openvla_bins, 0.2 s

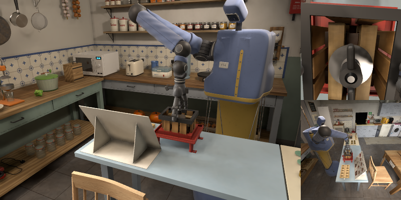R 166 72 1280, 2 94 33, 42 -31 85, 147, tips 0 -86 178, 15 84 179, -15 84 179. Base. Camera 1520, -3 -94 -33

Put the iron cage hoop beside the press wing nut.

128 129 128 128 128 128 242 128 100 123 128 149 124 128 149 124 128 128 128
